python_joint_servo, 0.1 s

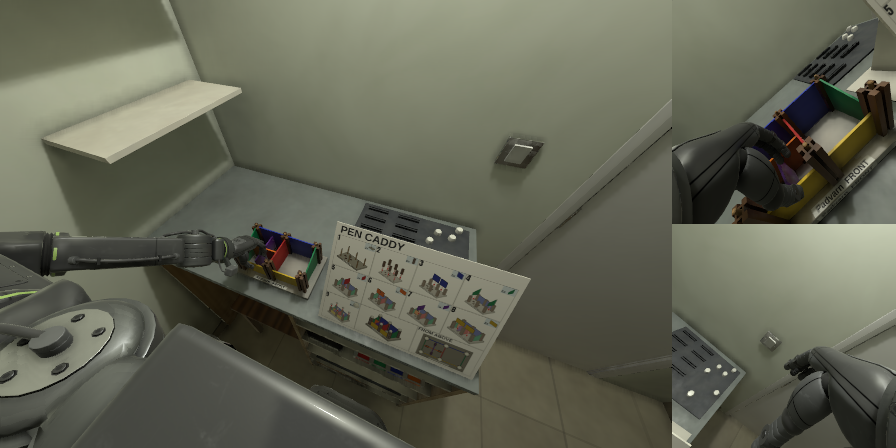R joints -22 135 45 93 111 -69 35, 525 -265 567, 0 0 -100, 100 0 0, 81, tips 13 -10 103, 18 89 104, 3 90 105, -11 90 102, -24 88 86. L joints 72 97 -117 121 19 -20 69, 365 391 103, 5 -8 -100, -100 7 -5, 35, tips 13 -17 105, 20 -65 105, 6 -64 105, -9 -34 53, -18 -33 47. Torso joints 931. Base. Head 23 49. Camera 124 31 679, 61 26 -75, 39 -92 0
right.servo_j([-0.388, 2.349, 0.791, 1.623, 1.945, -1.199, 0.613])
right.gripper.move(0.081)
right.move_thumb(0.013, -0.010, 0.103)
right.move_index(0.018, 0.089, 0.104)
right.move_middle(0.003, 0.090, 0.105)
right.move_ring(-0.011, 0.090, 0.102)
right.move_little(-0.024, 0.088, 0.086)
left.servo_j([1.265, 1.691, -2.035, 2.104, 0.334, -0.342, 1.202])
left.gripper.move(0.035)
left.move_thumb(0.013, -0.017, 0.105)
left.move_index(0.020, -0.065, 0.105)
left.move_middle(0.006, -0.064, 0.105)
left.move_ring(-0.009, -0.034, 0.053)
left.move_little(-0.018, -0.033, 0.047)
torso.move(0.931)
base.move(0.000, 0.000, 0.000)
head.move(0.400, 0.850)

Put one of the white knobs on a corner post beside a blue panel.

right.servo_j([-0.391, 2.351, 0.791, 1.620, 1.946, -1.198, 0.612])
left.servo_j([1.059, 1.695, -1.735, 2.034, 0.998, -0.260, 0.460])
left.gripper.move(0.036)
left.move_thumb(0.013, -0.016, 0.105)
left.move_index(0.020, -0.063, 0.105)
left.move_ring(-0.009, -0.033, 0.055)
left.move_little(-0.018, -0.032, 0.049)
